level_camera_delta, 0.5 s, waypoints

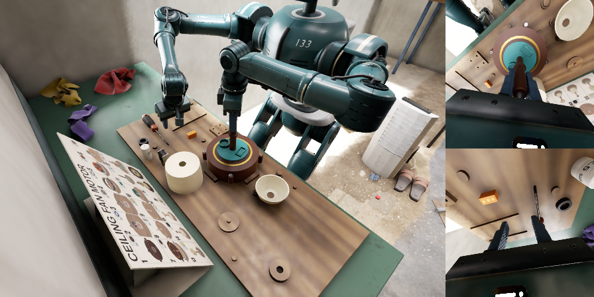R -192 577 714, -20 93 31, -84 0 -55, 48. L 26 475 576, -1 100 1, -13 0 -99, 21. Base. Camera 1485, -1 71 71, 100 1 0

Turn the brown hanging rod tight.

R500500500 L499500500500500500515 B500501500
